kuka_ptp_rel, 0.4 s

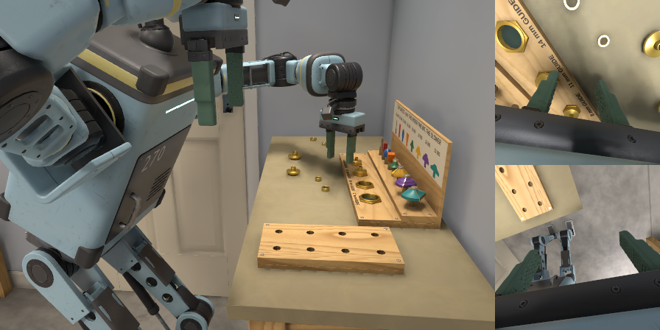R joints 152 59 -80 119 -54 114 -111, 349 -275 301, 1 -1 -100, 0 -100 1, 110. L joints 120 52 -89 108 91 -92 -70, 491 257 64, 0 1 -100, -81 59 0, 52. Torso joints 386. Base. Camera 509 -751 396, -25 91 -33, 97 25 -4

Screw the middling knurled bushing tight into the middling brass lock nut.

R: PTP_REL {A1 -0.23, A2 0.10, A3 -0.13, A4 0.19, A5 -0.15, A6 -0.19, A7 -0.04}
L: PTP_REL {A1 0.36, A2 3.54, A3 -0.55, A4 6.46, A5 0.55, A6 0.73, A7 19.45}
SET_torso({t1 1.5})
